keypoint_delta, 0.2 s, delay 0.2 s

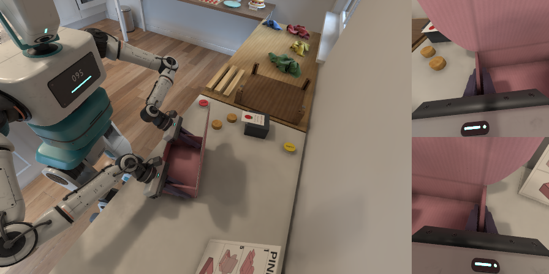R -18 716 306, 77 63 -9, -12 0 -99, 14. L 17 708 545, 79 61 -10, -12 0 -99, 13. Base. Camera 740, 6 77 64, 100 -8 0

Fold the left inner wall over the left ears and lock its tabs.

R496520499508490499508490499 L500517502504496504502496492 B500500500
